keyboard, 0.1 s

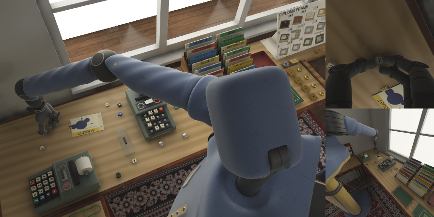R -555 1347 741, 0 100 0, 30 0 95, 8, tips 0 -19 159, 15 15 161, -15 9 159. Base. Camera 1357, 3 84 54, 100 -3 0

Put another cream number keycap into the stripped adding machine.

> x8
